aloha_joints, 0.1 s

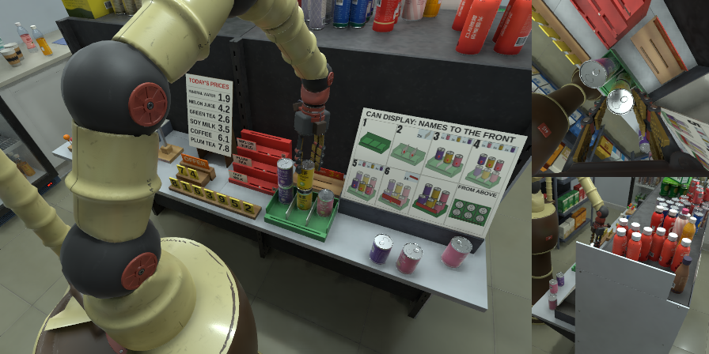R joints -10 27 30 80 -2 52 118, 605 94 1069, -16 -6 -99, 94 -30 -14, 51. Torso joints 412. Base. Camera 39 -335 1702, 48 54 -69, 70 -71 -6
[-0.173, 0.480, 0.532, 1.396, -0.033, 0.899, 2.065, 0.38, 0.412, 0.000, 0.000, 0.000]

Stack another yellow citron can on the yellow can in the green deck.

[-0.170, 0.479, 0.531, 1.396, -0.033, 0.900, 2.062, 0.34, 0.412, 0.000, 0.000, 0.000]
